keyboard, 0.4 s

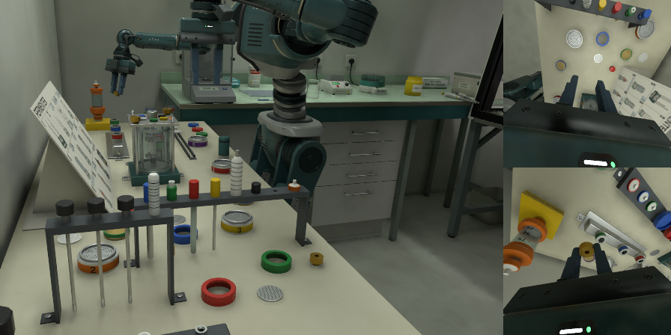R -518 279 1701, -12 96 -27, 91 -1 -42, 25. L -91 116 925, 0 100 -1, -96 0 -27, 34. Base. Camera 449, 2 32 95, 100 -5 0

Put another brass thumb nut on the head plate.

R> a6 r9 s58 q29 x24
